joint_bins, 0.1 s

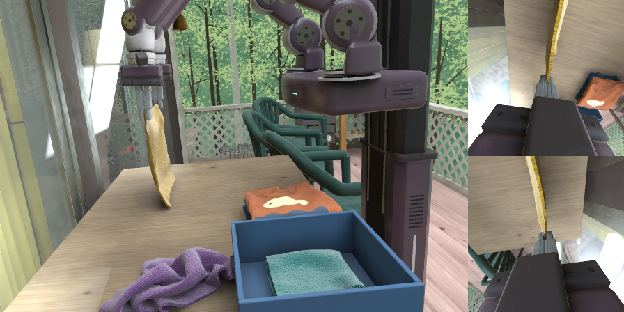R joints 0 40 2 92 0 43 -90, 527 -191 255, 6 0 -100, 100 0 6, 4. L joints -20 49 -6 87 -7 49 -66, 529 40 254, 5 7 -100, -100 1 -5, 3. Torso joints 800. Base. Camera 368 963 373, -6 -96 -26, -99 8 -8

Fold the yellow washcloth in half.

128 125 130 133 128 124 128 0 127 124 130 134 128 124 129 0 128 128 128 128
